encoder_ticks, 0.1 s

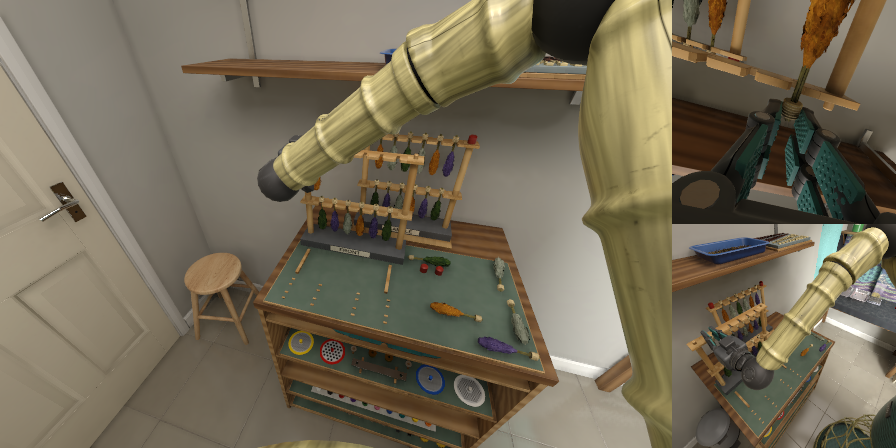R joints 135 -6 53 102 -140 -79 130, 807 228 399, 100 -2 0, 2 100 0, 16. Torso joints 644. Camera 135 18 647, 78 17 -60, 21 -98 0
3586,1977,2648,3213,452,1153,3521,16,644

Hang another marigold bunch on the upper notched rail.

3583,1977,2645,3205,449,1158,3520,14,644
